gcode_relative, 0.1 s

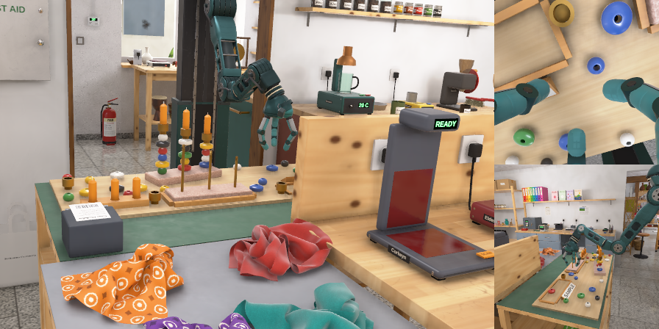R 559 42 152, 0 0 -100, -75 -66 0, 56, tips 0 -37 153, 31 18 153, -31 18 153. Base. Camera 2080 -699 525, -89 38 -26, 37 92 6

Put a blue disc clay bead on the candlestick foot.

G91 G1 X0.2 Y0.1 Z-12.2 A0.0 B0.0 C0.0 S56.2
